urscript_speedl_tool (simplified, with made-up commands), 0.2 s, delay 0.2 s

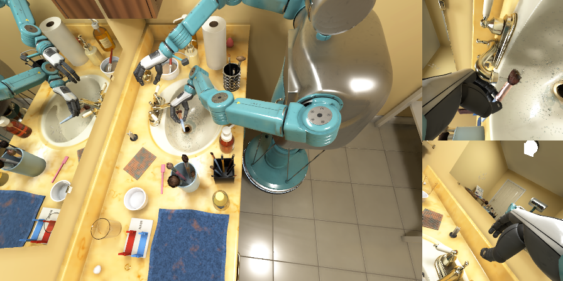R -314 655 575, -38 89 -25, -83 -45 -34, 38, tips 15 21 124, 21 73 125, 5 74 125. L -213 842 498, 2 78 -63, 95 19 26, 9, tips 16 -34 124, 22 -58 125, 4 -58 125. Base. Camera 859, -7 91 41, 100 8 0

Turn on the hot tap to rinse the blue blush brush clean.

right: speedl(in_tool([0.000, 0.000, 0.000, 0.00, 0.00, 0.00]), a=5)
right: rq_move(154)
right: set_thumb([0.000, 0.000, 0.000])
right: set_index([0.000, 0.000, 0.000])
right: set_middle([0.000, 0.000, 0.000])
left: speedl(in_tool([0.000, 0.000, 0.000, 0.00, 0.00, 0.00]), a=5)
left: rq_move(255)
left: set_thumb([0.000, 0.000, 0.000])
left: set_index([0.000, 0.000, 0.000])
left: set_middle([0.000, 0.000, 0.000])
set_base([0.000, 0.000, 0.00])
